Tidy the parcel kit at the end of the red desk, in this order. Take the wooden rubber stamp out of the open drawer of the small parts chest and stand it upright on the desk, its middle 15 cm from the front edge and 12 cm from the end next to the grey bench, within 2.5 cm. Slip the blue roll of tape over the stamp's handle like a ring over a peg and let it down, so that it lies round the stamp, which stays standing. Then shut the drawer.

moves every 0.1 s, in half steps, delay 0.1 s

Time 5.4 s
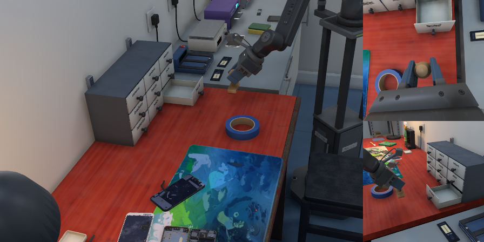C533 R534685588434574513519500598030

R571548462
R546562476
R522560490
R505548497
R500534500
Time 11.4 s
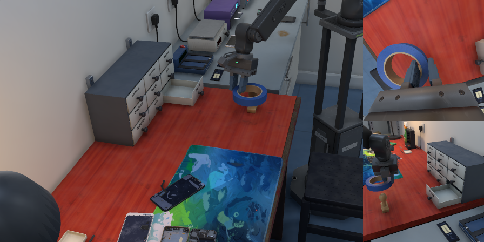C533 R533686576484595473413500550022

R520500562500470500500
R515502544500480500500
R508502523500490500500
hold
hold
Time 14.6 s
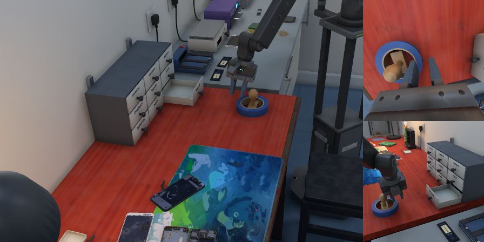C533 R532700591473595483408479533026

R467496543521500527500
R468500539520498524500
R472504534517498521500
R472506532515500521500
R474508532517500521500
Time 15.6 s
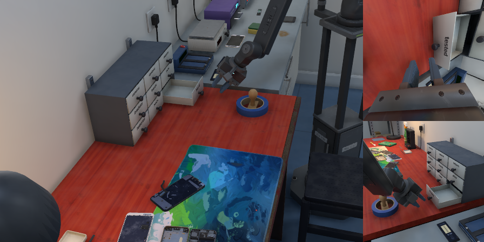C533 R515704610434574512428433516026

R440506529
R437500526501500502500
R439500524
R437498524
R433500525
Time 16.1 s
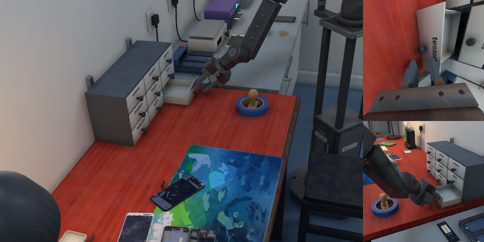C533 R499705617431571514430430514026

R430500526
R431500524
R442498521
R454498516
R465498513
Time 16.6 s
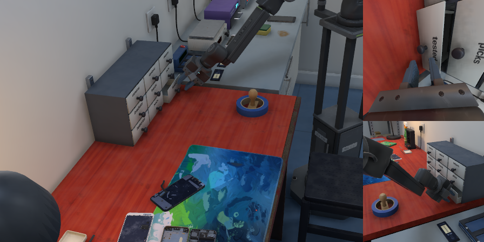C533 R483705623431571514430430514026

R474500509
R486500504
hold
hold
R521490491500500500535
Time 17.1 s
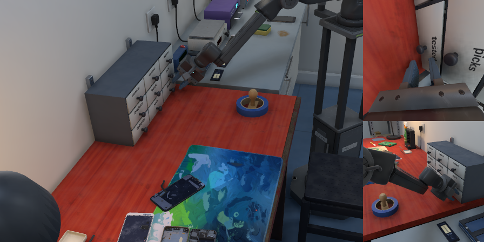C533 R480705624431571514431429514025

R547474482
R563448474
R565430477
R554428480
R539444486
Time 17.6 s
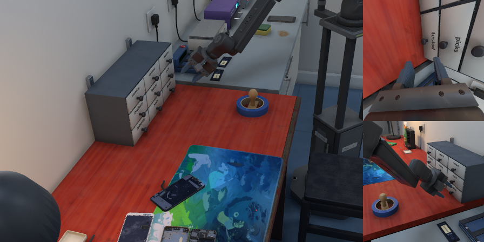C533 R493691619431571514431429514053

R521470493
R507488498
hold
hold
hold
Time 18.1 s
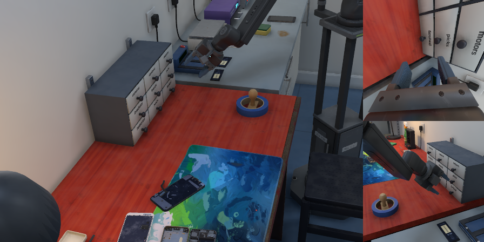C533 R496687618431571514431429514060

hold
hold
hold
hold
hold
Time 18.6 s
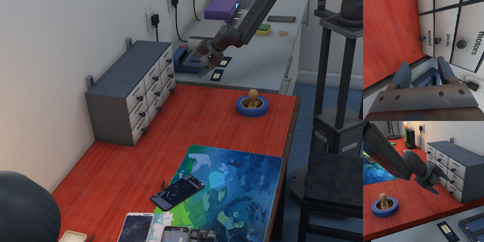C533 R496687618431571514431429514060

hold
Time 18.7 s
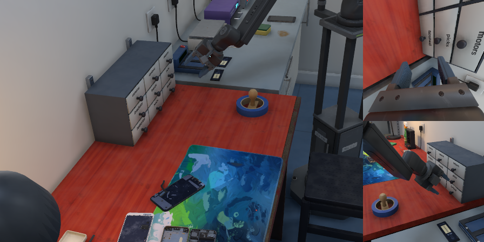C533 R496687618431571514431429514060

hold
hold
hold
hold
hold
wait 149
done
